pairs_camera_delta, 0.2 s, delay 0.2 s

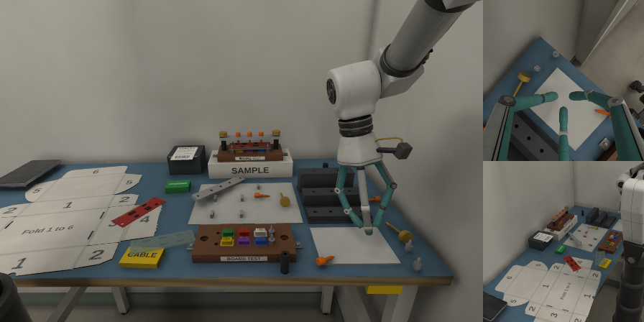R 269 135 574, 24 93 27, -96 27 -8, 22, tips 0 -18 200, 15 9 200, -15 9 200. Base. Camera 435, -4 -91 -41

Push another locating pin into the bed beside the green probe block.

position x=+76 y=+5 z=-1 rotation rx=-7.9 ry=-13.9 rz=-8.9 grip=+1 thumb thumb_x=+0 thumb_y=+0 thumb_z=+0 index index_x=+0 index_y=+0 index_z=+0 middle middle_x=+0 middle_y=+0 middle_z=+0
